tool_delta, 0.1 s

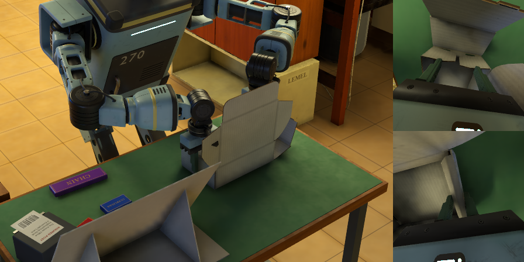R 6 1112 1560, 0 100 0, -78 0 -62, 27. L 179 1062 1686, -4 100 -5, 61 -1 -79, 76. Base. Camera 1145, 0 54 84, 100 0 0

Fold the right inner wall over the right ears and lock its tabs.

R500505503500500500490 L501499508500500500501 B500500500
